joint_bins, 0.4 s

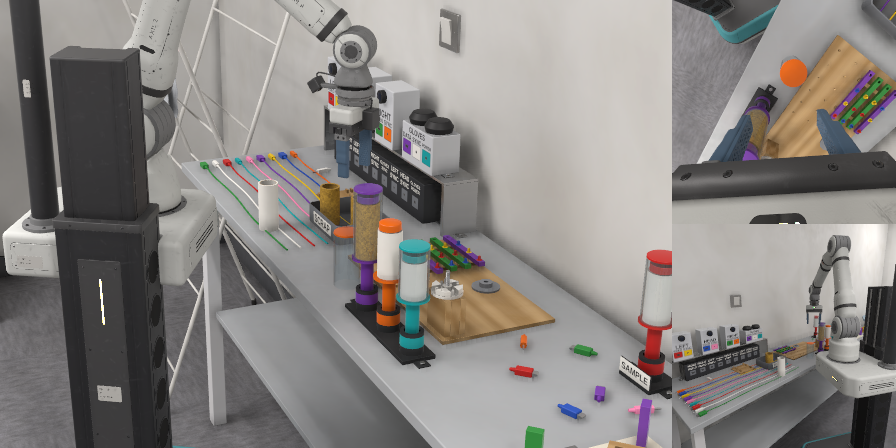R joints 94 12 118 0 50 17, 32 -424 260, 0 0 -100, 94 -35 0, 73. Torso joints 518. Base. Camera -1940 -694 919, 92 14 -36, 15 -99 0

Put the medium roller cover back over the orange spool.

117 149 150 128 85 138 169 128 128 128 128
